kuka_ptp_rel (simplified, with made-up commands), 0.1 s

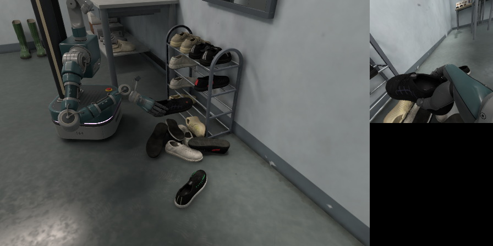R joints 4 54 -19 130 -2 -64 122, 534 -232 317, 70 41 -59, 57 -81 11, 67, tips 27 6 125, 22 90 128, 2 87 126, -17 84 124, -33 77 111. Torso joints 51. Base. Camera 678 -1459 1057, 0 82 -57, 100 2 2

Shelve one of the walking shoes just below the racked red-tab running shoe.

PTP_REL {A1 0.04, A2 -2.85, A3 -1.60, A4 -2.39, A5 -3.39, A6 1.54, A7 -0.12}
GRIP(52.3)
